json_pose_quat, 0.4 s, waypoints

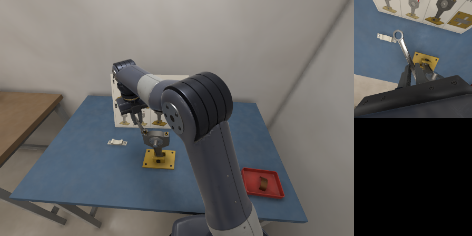R 472 345 214, -2 1 -100, 51 -86 -1, 14. Base. Head 2 45. Camera 21 160 692, 70 3 -71, 4 -100 0
{"arm": {"position": [0.472, 0.345, 0.214], "rotation": [0.006, -0.965, -0.263, 0.008], "gripper": 0.014}, "base": [0.000, 0.000, 0.000], "head": [0.041, 0.790]}

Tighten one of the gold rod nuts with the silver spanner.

{"arm": {"position": [0.479, 0.334, 0.213], "rotation": [-0.004, -0.979, -0.202, 0.005], "gripper": 0.000}}
